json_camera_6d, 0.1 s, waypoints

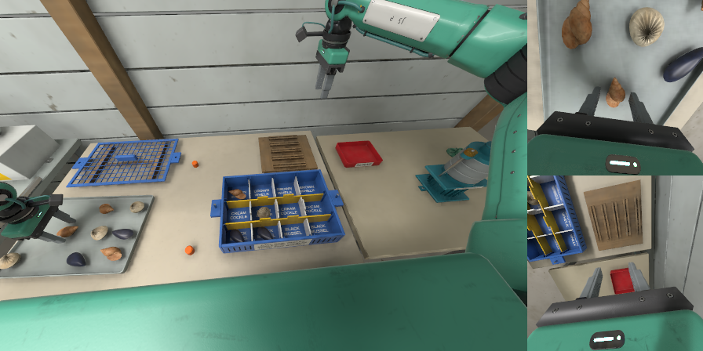R 188 -279 570, 0 61 79, -10 -79 61, 50. L -637 175 562, 0 61 79, 15 78 -61, 54. Base. Camera 581, 0 -61 -79
{"right": {"position": [0.188, -0.279, 0.570], "rotation": [-0.995, 0.076, -0.060, -0.097, -0.790, 0.605], "gripper": 0.050}, "left": {"position": [-0.637, 0.175, 0.562], "rotation": [0.989, -0.116, 0.091, 0.147, 0.780, -0.608], "gripper": 0.054}, "base": [0.000, 0.000, 0.000]}

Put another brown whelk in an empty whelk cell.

{"right": {"position": [0.189, -0.278, 0.570], "rotation": [-0.995, 0.076, -0.061, -0.097, -0.792, 0.602], "gripper": 0.050}, "left": {"position": [-0.636, 0.180, 0.569], "rotation": [0.989, -0.116, 0.092, 0.148, 0.781, -0.607], "gripper": 0.054}, "base": [0.000, 0.000, 0.000]}
